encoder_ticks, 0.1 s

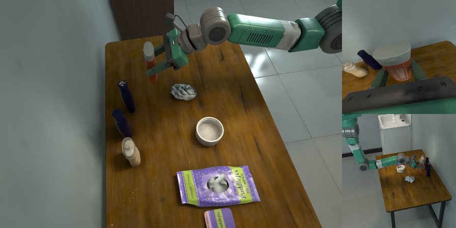R joints -57 5 82 101 2 -44 172, 538 -209 168, 79 -30 -53, -36 -93 0, 54. Torso joints 286. Base. Camera 674 216 652, -20 -43 -88, -88 47 -3
1404,2102,2981,3195,2070,1553,4008,54,286,0,0,2048

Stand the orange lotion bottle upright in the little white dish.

1224,2125,3162,3212,2054,1553,3999,50,286,0,0,2048
